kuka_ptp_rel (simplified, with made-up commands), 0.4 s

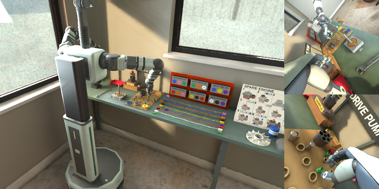R joints 89 61 48 102 10 18 -81, 483 -290 839, 0 0 -100, 95 32 0, 21, tips 13 22 105, 20 56 106, 5 56 106, -8 34 55. L joints 123 36 24 88 4 -44 -102, 518 205 1013, 0 0 -100, -7 100 0, 81, tips 13 10 103, 18 -89 104, 3 -89 105, -11 -90 102. Torso joints 817. Base. Camera -927 -934 1638, 79 40 -46, 46 -89 2

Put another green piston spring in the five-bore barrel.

R: PTP_REL {A1 -0.48, A2 -0.44, A3 -0.04, A4 -0.48, A5 -0.47, A6 0.00, A7 0.03}
R: GRIP(22.1)
